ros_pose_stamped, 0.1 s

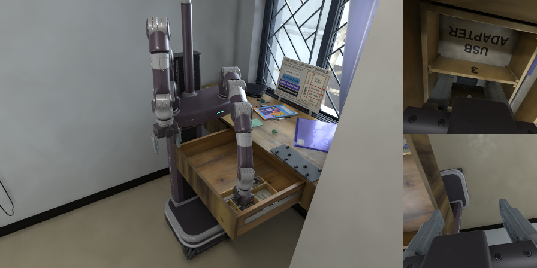R 256 -277 1065, 1 0 -100, 0 -100 0, 94. L 498 -22 757, -1 1 -100, -100 -1 1, 51. Base. Camera 1100 -587 1696, -73 42 -54, 50 87 -1
right_pose: {position: {x: 0.2559, y: -0.2774, z: 1.0648}, orientation: {x: 1.000, y: 0.000, z: 0.004, w: 0.002}}
right_gripper: {position: 0.0940}
left_pose: {position: {x: 0.4983, y: -0.0219, z: 0.7573}, orientation: {x: 0.709, y: -0.705, z: -0.006, w: 0.000}}
left_gripper: {position: 0.0515}
base: {forward: 0.0000, left: 0.0000, turn_left: 0.000}

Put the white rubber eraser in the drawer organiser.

right_pose: {position: {x: 0.2558, y: -0.2773, z: 1.0649}, orientation: {x: 1.000, y: 0.000, z: 0.004, w: 0.002}}
left_pose: {position: {x: 0.4983, y: -0.0218, z: 0.7562}, orientation: {x: 0.709, y: -0.705, z: -0.004, w: -0.001}}
left_gripper: {position: 0.0417}
